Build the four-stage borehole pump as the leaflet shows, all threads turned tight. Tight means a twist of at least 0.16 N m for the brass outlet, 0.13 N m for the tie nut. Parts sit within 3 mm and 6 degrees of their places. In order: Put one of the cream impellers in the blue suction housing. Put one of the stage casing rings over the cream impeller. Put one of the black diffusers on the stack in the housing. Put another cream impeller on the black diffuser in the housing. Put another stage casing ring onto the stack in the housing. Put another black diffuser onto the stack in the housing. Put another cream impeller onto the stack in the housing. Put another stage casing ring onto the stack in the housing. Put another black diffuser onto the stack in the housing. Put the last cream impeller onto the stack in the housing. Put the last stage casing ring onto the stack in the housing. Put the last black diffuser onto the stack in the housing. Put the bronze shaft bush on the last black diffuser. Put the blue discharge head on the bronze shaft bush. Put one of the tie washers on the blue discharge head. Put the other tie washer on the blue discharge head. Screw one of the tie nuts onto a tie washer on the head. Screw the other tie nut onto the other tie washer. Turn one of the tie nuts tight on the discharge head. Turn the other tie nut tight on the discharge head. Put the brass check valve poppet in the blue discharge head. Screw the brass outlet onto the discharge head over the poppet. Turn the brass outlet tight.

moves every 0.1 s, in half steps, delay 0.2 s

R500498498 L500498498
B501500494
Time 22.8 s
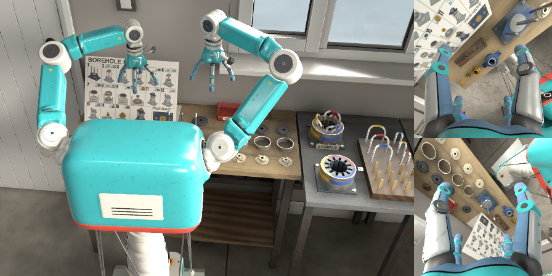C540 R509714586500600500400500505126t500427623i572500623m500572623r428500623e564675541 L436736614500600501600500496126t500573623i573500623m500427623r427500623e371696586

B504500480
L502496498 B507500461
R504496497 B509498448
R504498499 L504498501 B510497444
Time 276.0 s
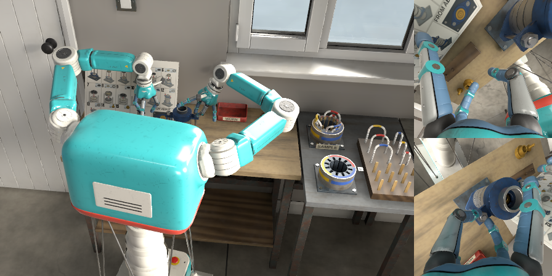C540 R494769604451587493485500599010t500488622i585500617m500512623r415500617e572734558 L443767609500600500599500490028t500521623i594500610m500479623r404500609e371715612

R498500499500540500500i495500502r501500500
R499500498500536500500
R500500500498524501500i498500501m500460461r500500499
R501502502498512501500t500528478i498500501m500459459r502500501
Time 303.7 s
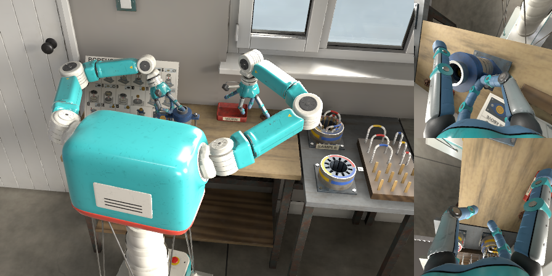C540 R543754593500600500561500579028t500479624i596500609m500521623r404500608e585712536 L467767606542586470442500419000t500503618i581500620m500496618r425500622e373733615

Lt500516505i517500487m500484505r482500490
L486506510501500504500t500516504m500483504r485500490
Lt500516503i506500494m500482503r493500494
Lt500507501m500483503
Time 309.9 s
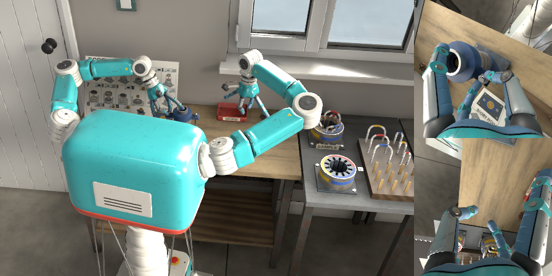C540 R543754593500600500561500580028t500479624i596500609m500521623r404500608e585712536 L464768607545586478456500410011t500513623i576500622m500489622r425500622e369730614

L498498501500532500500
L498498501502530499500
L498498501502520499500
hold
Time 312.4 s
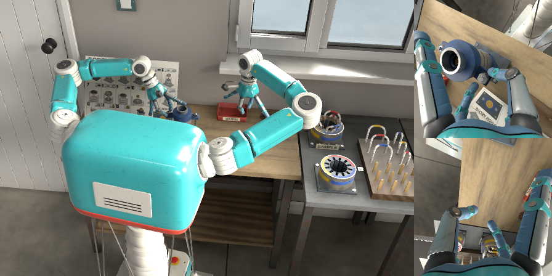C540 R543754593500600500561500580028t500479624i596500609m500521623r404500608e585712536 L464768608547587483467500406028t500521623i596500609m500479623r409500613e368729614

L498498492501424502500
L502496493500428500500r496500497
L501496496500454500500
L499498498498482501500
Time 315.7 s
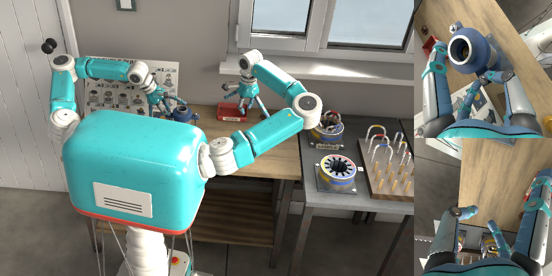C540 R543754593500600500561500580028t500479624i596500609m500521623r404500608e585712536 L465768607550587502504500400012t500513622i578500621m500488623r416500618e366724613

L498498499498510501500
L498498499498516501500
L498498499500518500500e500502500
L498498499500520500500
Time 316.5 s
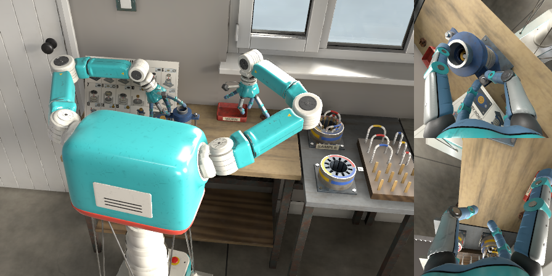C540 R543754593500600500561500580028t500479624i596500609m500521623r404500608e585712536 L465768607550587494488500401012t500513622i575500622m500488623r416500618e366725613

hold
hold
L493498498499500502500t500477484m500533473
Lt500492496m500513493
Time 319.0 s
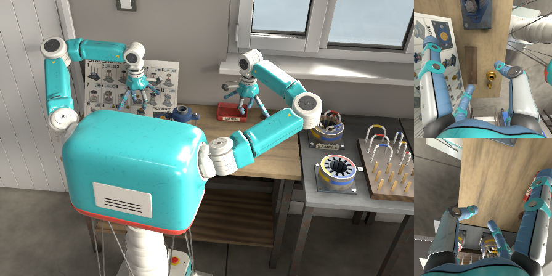C540 R543754593500600500561500580028t500479624i596500609m500521623r404500608e585712536 L436755605500600500562500422069t500542628i585500617m500459628r414500617e364703607

Li497500502r503500502
hold
L496498499500496500500t500495500i494500500m500503499r505500500
L481508497500476500500t500487500i487500500m500512500r512500500
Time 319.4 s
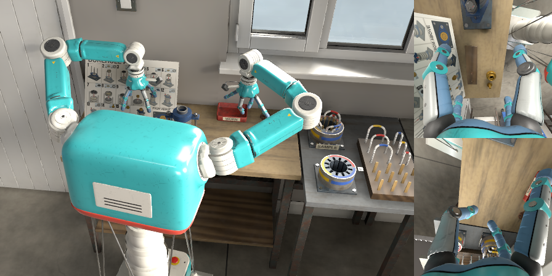C540 R543754593500600500561500579028t500479624i596500609m500521623r404500608e585712536 L436755605500600500562500422126t500573623i573500622m500429624r426500623e364703607

L461520494500454500500r511500500
L432538493501436502500t500490500i489500500m500511500r511500500
L407554492501424502500t500494500i488500500m500511500r511500500e413512468
L396560491500422500500t500495500i488500500m500511500r511500500e401512454
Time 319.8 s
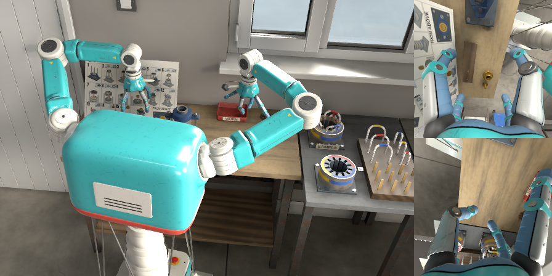C540 R543754593500600500561500580028t500479624i596500609m500521623r404500608e585712536 L434756605500600499571499430116t500565624i564500623m500436624r435500624e360703606

L396560491500424500500t500495500i488500500m500511500r511500500e405520449
L398562490501426502500t500494500i488500500m500511500r511500500
L398566490501426502500t500493500i488500500m500511500r511500500
L400566492500426500500t500492500i488500500m500512500r512500500
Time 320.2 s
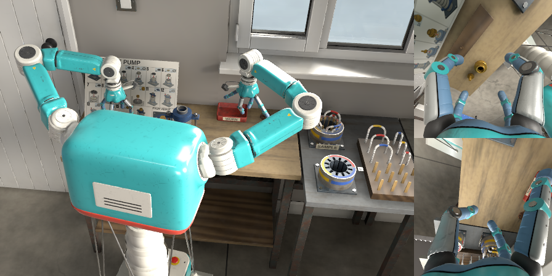C540 R543754593500600500561500580028t500479624i596500609m500521623r404500608e585712536 L414768604501600500598499479094t500556624i551500623m500448623r448500624e340707597

L409564491500426500500t500491500i488500500m500512500r512500500
L431552491501436502500t500491500i488500500m500512500r512500500
L457538495501452502500t500490500i488500500m500513500r513500500
L481520499501474502500t500488500i489500500m500512500r513500500
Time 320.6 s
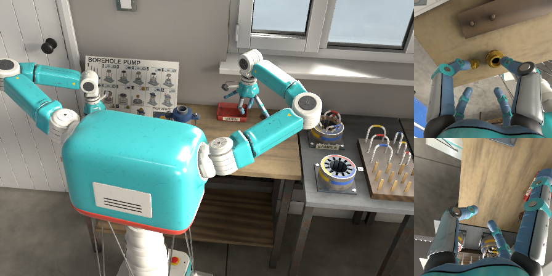C540 R543754593500600500561500580028t500479624i596500609m500521623r404500608e585712536 L390785601501600500591499541070t500546624i536500623m500463624r462500624e322712582

Lt500487500i494500500m500506500r506500500
L500496500500498500500t500487499i496500499m500505499r506500499
Lt500496499i494500498m500507498r507500498
Lt500488494i479500490m500522490r522500490
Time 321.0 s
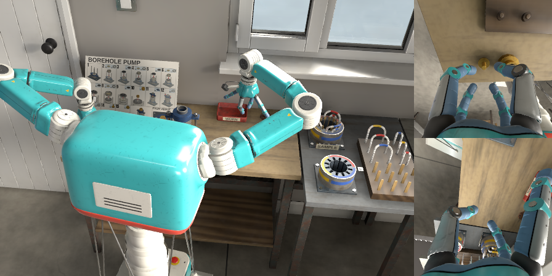C540 R543754593500600500561500579028t500479624i596500609m500521623r404500608e585712536 L384791601500600500579500561044t500532624i524500623m500475624r475500624e319714578

L501498498t500496500i499500500m500501500r502500500
Lt500488496i488500494m500513494r513500494
L499498498t500503503i510500505m500490505r490500505
Lt500502502m500492503r491500503
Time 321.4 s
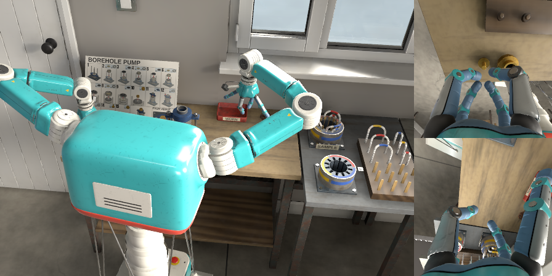C540 R543754593500600500561500580028t500479624i596500609m500521623r404500608e585712536 L384791601500600500579500561019t500521620i512500619m500489619r489500619e319714578

hold
L499500498
L499518498i502500500
L501536496
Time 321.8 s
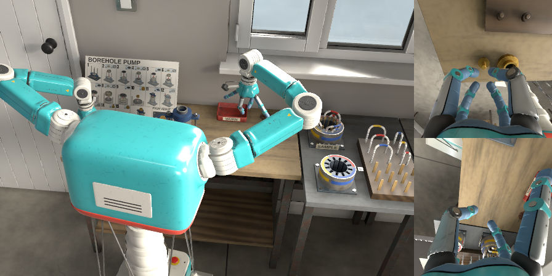C540 R543754593500600500561500580028t500479624i596500609m500521623r404500608e585712536 L384791601500600500579500561026t500521623i519500622m500482622r482500622e319714578

L501544496
L501542498e509514518
L499532498
L499522498
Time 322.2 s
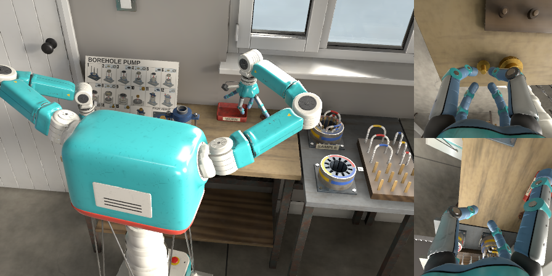C540 R543754593500600500561500580028t500479624i596500609m500521623r404500608e585712536 L384798600500600500579500561030t500522623i521500623m500479623r478500623e320717581

L499512498
hold
hold
hold
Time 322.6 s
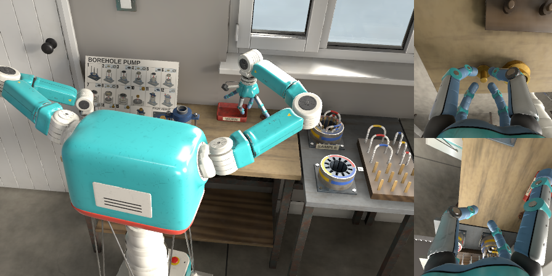C540 R543754593500600500561500580028t500479624i596500609m500521623r404500608e585712536 L384803600500600500579500561030t500522623i522500623m500479623r478500623e321719583

hold
hold
L498496501
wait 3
Lt500495500i495500500m500504500r505500500
hold
Lt500495500m500505500r505500500
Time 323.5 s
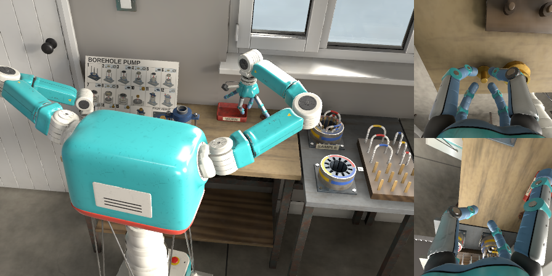C540 R543754593500600500561500580028t500479624i596500609m500521623r404500608e585712536 L384803600500600500579500561030t500522623i522500623m500479623r478500623e321719583

Lt500495500i495500500m500505500r505500500
Lt500495500i495500500m500505500r505500500
Lt500495500i495500500m500505500r505500500
Lt500495500i495500500m500505500r505500500
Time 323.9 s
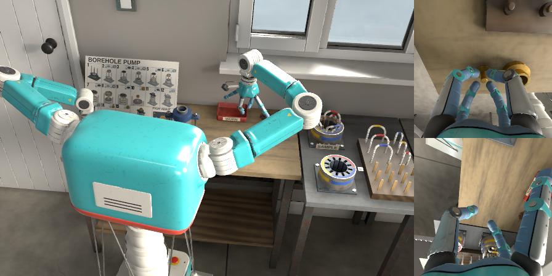C540 R543754593500600500561500580028t500479624i596500609m500521623r404500608e585712536 L384803600500600500579500561019t500516623i517500623m500483623r483500623e321719583

Lt500495500i495500500m500505500r505500500
Li495500500m500505500r506500500
Lt500500499m500501499r501500499
Lt500489493i485500491m500516490r516500490
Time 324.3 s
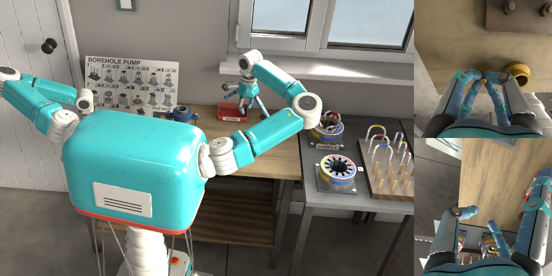C540 R543754593500600500561500580028t500479624i596500609m500521623r404500608e585712536 L384803600500600500579500561010t500511624i511500624m500488624r488500624e321719583

Lt500479486i472500479m500528479r529500478
Lt500473480i465500468m500536469r536500468
Lm500535470
L506480498i467500470m500534470r535500469
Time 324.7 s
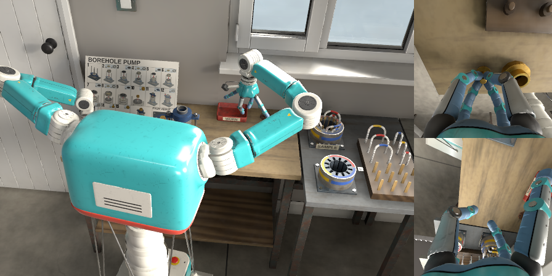C540 R543754593500600500561500580028t500479624i596500609m500521623r404500608e585712536 L384803600500600500579500561006t500509623i509500623m500490623r489500623e321719583

L515448500
L540426502t500477483i470500474m500532474r533500473
L575422501t500481487i474500480m500527480r528500479
L598426503t500478484i471500476m500530476r531500475e570478568
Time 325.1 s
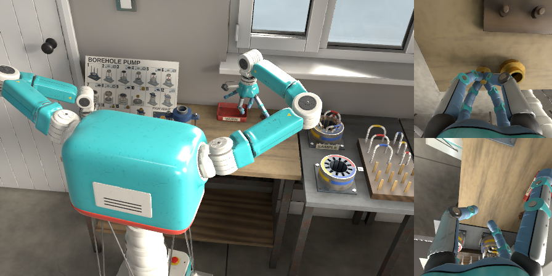C540 R543754593500600500561500580028t500479624i596500609m500521623r404500608e585712536 L385800601500600500579500561005t500509623i508500622m500490622r490500623e321717582

L605430505t500476482i468500472m500533472r534500471e590472571
L609432504500498500500t500475481i467500470m500534470r535500469e594470566
L610434501e600472558
L611436503e606474548
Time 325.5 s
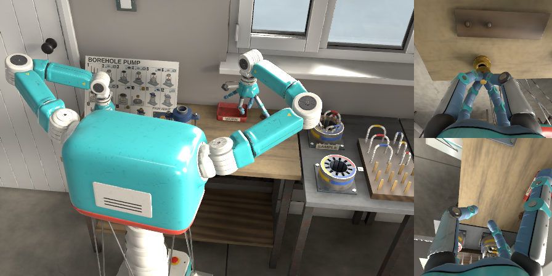C540 R543754593500600500561500579028t500479624i596500609m500521623r404500608e585712536 L405783602500600500579500561005t500509623i508500622m500490622r490500623e335712595

L611438503e605474538
L611440503e607472527
L611442503e610474518
L613444503e610476510
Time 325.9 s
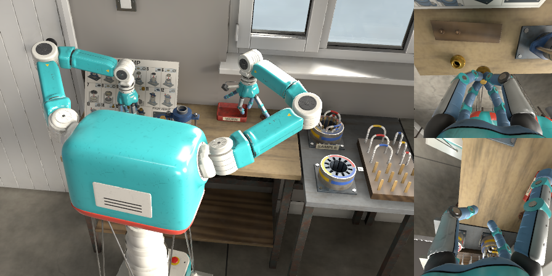C540 R543754593500600500561500579028t500479624i596500609m500521623r404500608e585712536 L429769603500600500578500562005t500509622i508500622m500490622r490500623e358705606

L615446504e612480501
L615450504500498500500e612484493
L615456504e614488484
L602470504
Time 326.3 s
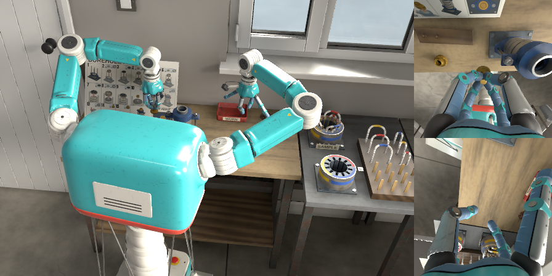C540 R543754593500600500561500580028t500479624i596500609m500521623r404500608e585712536 L454757604500600500578500562005t500509622i508500622m500490622r490500623e382700609

L579492502
L550504501
L521504501
hold
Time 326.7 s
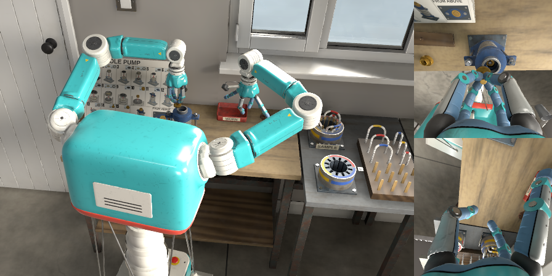C540 R543754593500600500561500579028t500479624i596500609m500521623r404500608e585712536 L475751605499600499578501563005t500509622i508500622m500490622r490500623e404699605

hold
hold
hold
hold
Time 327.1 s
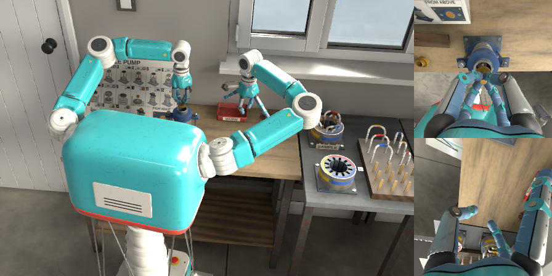C540 R543754593500600500561500580028t500479624i596500609m500521623r404500608e585712536 L479752606500600500578500563005t500509622i508500622m500490622r490500623e407700605

Lm499534471
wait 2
L499504498
L500512500m499534471
L500516500m499534471
L499514498m499534471
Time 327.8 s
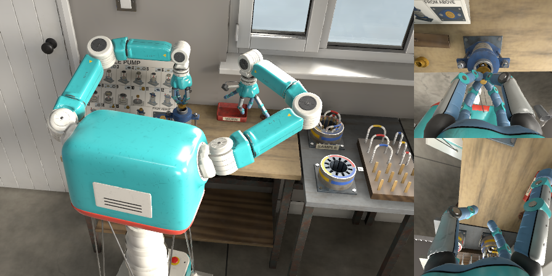C540 R543754593500600500561500579028t500479624i596500609m500521623r404500608e585712536 L479753606500600500578500563005t500509622i508500622m500490622r490500623e407700605

L499514498m499534471
L499514498t499477484i470500474m498531475r533500473
L499510498t499482488i475500481m498525482r527500480
L499506498t499482488m498526482
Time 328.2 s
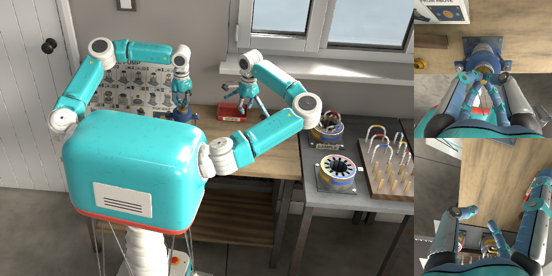C540 R543754593500600500561500579028t500479624i596500609m500521623r404500608e585712536 L479757606500600500578500563005t500509622i508500622m500490622r490500623e407702606

Lt499482488m498526482
Lt499482488m498526482
Lt499482488m498526482
Lt499482488m498526482
Lt499482488m498526482
Lt499482488m498526482
Lt499482488m498526482
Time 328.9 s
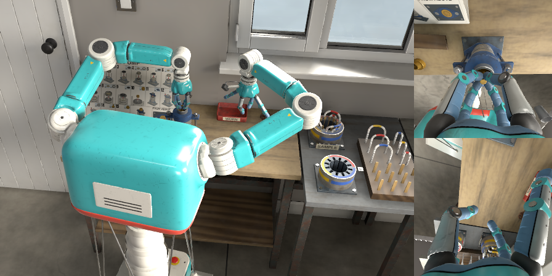C540 R543754593500600500561500580028t500479624i596500609m500521623r404500608e585712536 L479759606500600500578500563006t500509623i509500623m500490623r490500623e407703606

Lt499482488m498526482
Lt499486492i480500487m498520487r522500486
L499496498502498499500t500495497i493500496m499507496r508500496
Lt500501500i501500500m500499500r499500500
L499496498500500500500t500502500i502500500m500498500r498500500
L498492499t500503500i503500500m500497500r497500500
L495470497500492500500t500504499i503500499m500496499r496500499
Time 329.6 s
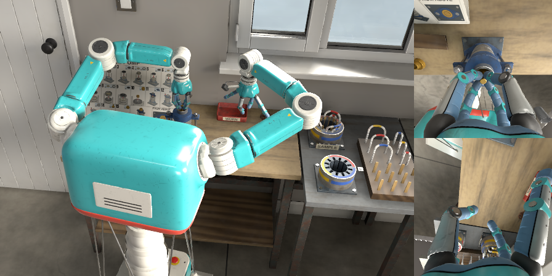C540 R543754593500600500561500580028t500479624i596500609m500521623r404500608e585712536 L479759606500600500577500563009t500511623i511500623m500488623r488500624e407703606

L484452496500478500500t500512500i512500500m500489500r489500500
L448478493500450500500t500519500i520500500m500481500r481500500
L410516489500424500500t500525500i526500500m500475500r475500500
L389542486500416500500t500521500i523500500m500477500r478500500
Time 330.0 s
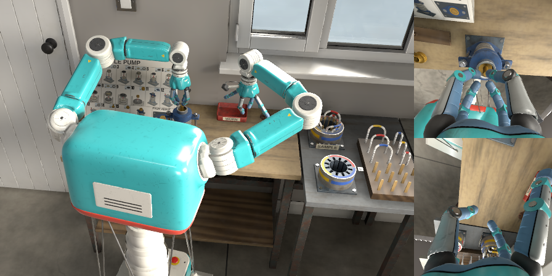C540 R543754593500600500561500580028t500479624i596500609m500521623r404500608e585712536 L476753605500600500569500572024t500519623i517500623m500482623r481500623e405700605

L384552486500420500500i516500500
L386556485498424501500m500492500
L386560485499426502500e403500493
L387562487501428502500
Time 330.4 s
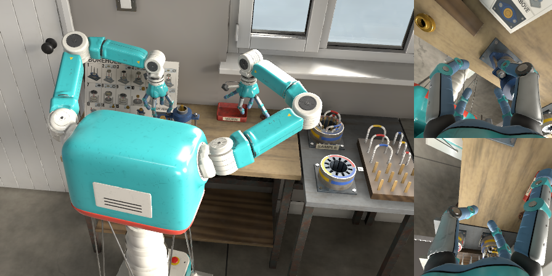C540 R543754593500600500561500580028t500479624i596500609m500521623r404500608e585712536 L453763603501600501515499599071t500542623i541500623m500458623r458500623e384697607

L389562486501428502500
L389564486498428501500
L389566486500428500500
L391568486501426502500
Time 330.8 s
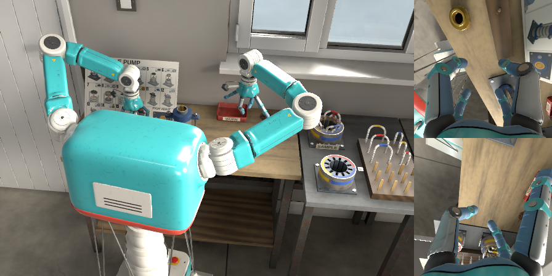C540 R543754593500600500561500580028t500479624i596500609m500521623r404500608e585712536 L431775600501600501468500595073t500543623i543500623m500457623r457500623e362699605

L397566488501424502500
L423554492501432502500
L453538494500446500500e466516482
L478520496500470500500e488506493
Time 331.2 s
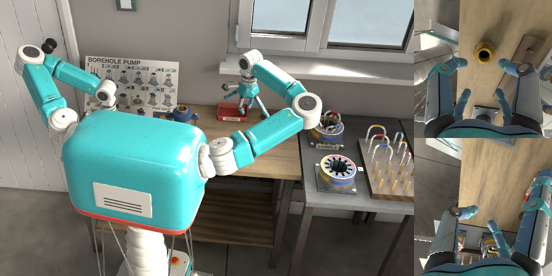C540 R543754593500600500561500580028t500479624i596500609m500521623r404500608e585712536 L407791597501600501422500563073t500543623i544500623m500457623r457500623e342706598

Le496504499
hold
L500498500500500500500
hold
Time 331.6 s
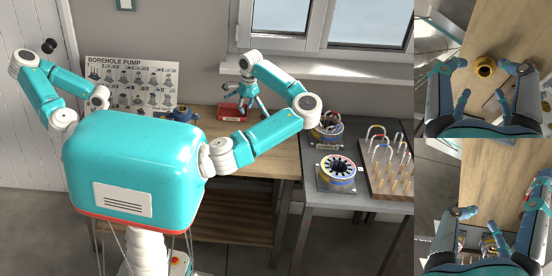C540 R543754593500600500561500579028t500479624i596500609m500521623r404500608e585712536 L401796596501600501409500541073t500543623i544500623m500457623r457500623e337709595

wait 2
L500528500499500502500
L498556501
L498556501
L499538498
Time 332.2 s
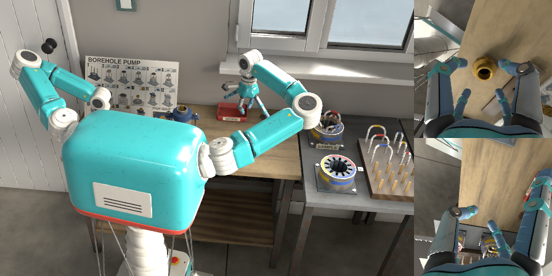C540 R543754593500600500561500580028t500479624i596500609m500521623r404500608e585712536 L401801597500600500409500541073t500543623i544500623m500457623r457500623e338710597

L499518498
L499504498
hold
hold
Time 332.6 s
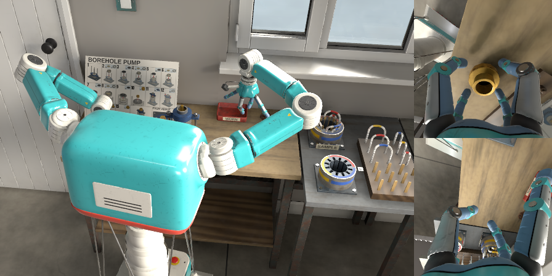C540 R543754593500600500561500580028t500479624i596500609m500521623r404500608e585712536 L401808597500600500409500541073t500543623i544500623m500457623r457500623e340716600

Lt500496500i496500500m500504500r504500500
Lt500488500i488500500m500512500r512500500
Lt500488500i488500500m500512500r512500500
Lt500489500i488500500m500511500r511500500
Lt500494498i490500497m500510497r510500497
Lt500485494i478500491m500523491r524500491
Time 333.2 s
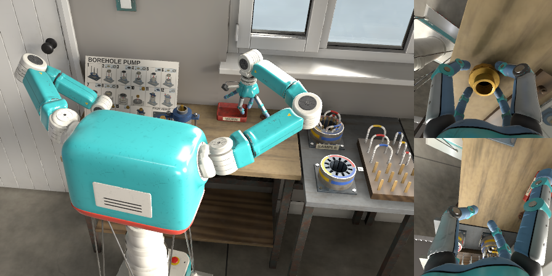C540 R543754593500600500561500579028t500479624i596500609m500521623r404500608e585712536 L401808597500600500409500541056t500534623i536500623m500465623r465500623e340716600

Lt500475488i467500482m500535482r536500481
Lt500474487i466500481m500535481r537500479
L502492499i467500482r537500480
L511462501t500475488e505472497
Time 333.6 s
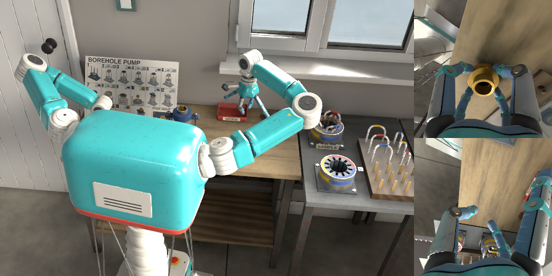C540 R543754593500600500561500580028t500479624i596500609m500521623r404500608e585712536 L401808597500600500409500541048t500531622i530500622m500469622r468500623e340716600

L525430501
L557412503500498500500
L585408508
L600412510500498500500
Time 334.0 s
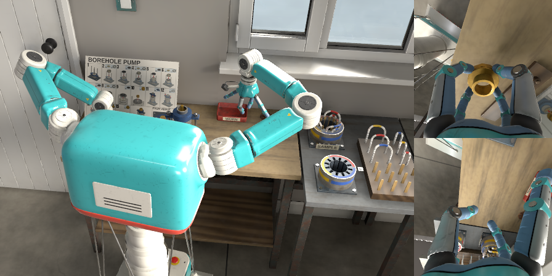C540 R543754593500600500561500580028t500479624i596500609m500521623r404500608e585712536 L403801597500600500409500541048t500530622i530500622m500469622r468500622e341711600

L606416509e591454521
L606418509500498500500e593454514
L606420509e593462508
L608424508
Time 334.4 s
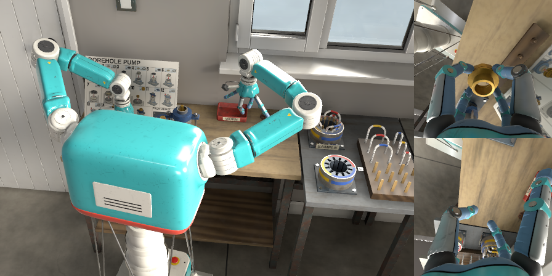C540 R543754593500600500561500579028t500479624i596500609m500521623r404500608e585712536 L424782599499600500408500540048t500530622i530500622m500469622r468500622e358701604

L610426510501498498500
L612428509
L612432509500498500500
L615438511500498500500
